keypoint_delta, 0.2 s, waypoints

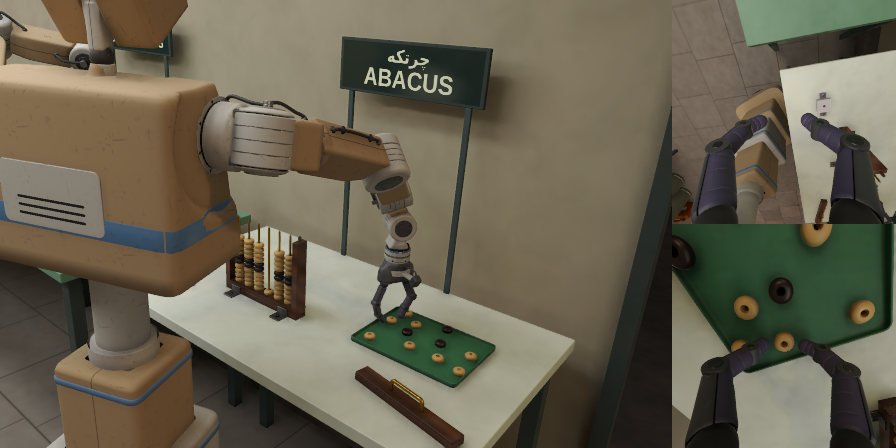R 165 686 1219, 0 100 0, -89 0 -46, 33, tips 0 -25 146, 0 24 147. L -557 428 1376, 0 100 0, 73 0 69, 39, tips 0 28 146, 0 -28 147. Base. Camera 712, 2 35 94, 100 -4 0

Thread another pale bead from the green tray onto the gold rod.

R500506499494499499507500505t500504500i500495500 L500500500495501497502500504t500499500i500500500
